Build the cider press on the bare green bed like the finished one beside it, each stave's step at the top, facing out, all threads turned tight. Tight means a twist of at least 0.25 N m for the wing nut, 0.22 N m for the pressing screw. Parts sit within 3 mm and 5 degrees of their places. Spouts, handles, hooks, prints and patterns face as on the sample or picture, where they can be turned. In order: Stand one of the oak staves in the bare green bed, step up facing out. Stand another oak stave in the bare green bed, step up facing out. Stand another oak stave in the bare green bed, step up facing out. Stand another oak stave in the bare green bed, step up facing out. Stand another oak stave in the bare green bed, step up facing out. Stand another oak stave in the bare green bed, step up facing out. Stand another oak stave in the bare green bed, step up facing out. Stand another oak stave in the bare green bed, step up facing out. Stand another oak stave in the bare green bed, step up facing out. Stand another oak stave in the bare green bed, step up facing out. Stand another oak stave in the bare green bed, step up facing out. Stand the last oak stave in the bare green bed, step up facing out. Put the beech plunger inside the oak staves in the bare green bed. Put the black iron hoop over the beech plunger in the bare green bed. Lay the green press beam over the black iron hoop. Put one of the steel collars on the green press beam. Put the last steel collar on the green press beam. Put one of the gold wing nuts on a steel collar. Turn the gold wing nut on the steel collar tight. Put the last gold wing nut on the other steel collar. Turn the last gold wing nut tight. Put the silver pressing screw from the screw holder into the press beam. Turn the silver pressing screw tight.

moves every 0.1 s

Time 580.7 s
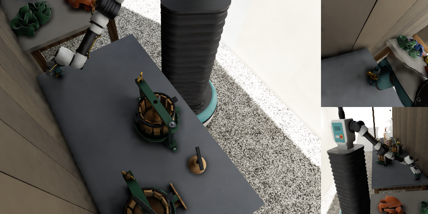C561 R357770454497600502413496549008t515530625i515563626m506543574r490540566l479539560e439686487

Rt501511497i502491497m500500497r500500497l501500498
Rt501509497i501493497l501500497
R502494500t500506498i500495498m500500497r500500497
R502490500m500500497r500500497l501500497
R502485501m500500497r500500497
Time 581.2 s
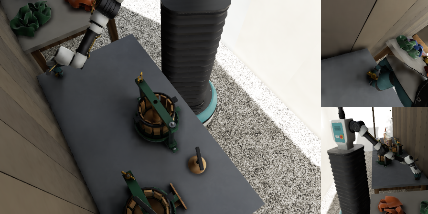C561 R357769454497600502413496549007t515531624i515563625m506544570r490540562l479539556e438686488

R502483501m500500497l500501498
R501482501
R501483500500499500500t501507498i501493498m500501498r500501498l500501499
R502488500t501509498i501492498m500500497l500501498
Rt501510498i501491498m500500497r500501498
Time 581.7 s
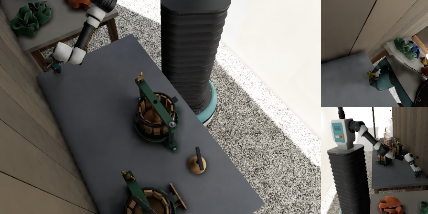C561 R357763454497600502413496548007t515531624i515563625m507544567r490540560l479540554e434684496

R502497500t502511497i502489497m500500497r500501498l500501498
Rt502512496i502488496m500501498
Rt501513496i502487496r499501498
Rl500501499
Rr499501499
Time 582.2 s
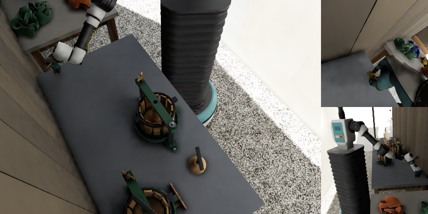C561 R358762454497600502412496548006t515532624i515562625m507545563r490542557l478541552e434684496

R501497500r500501499
hold
hold
R505490496500499500500
R509483492500497500500
R518474483501491500500
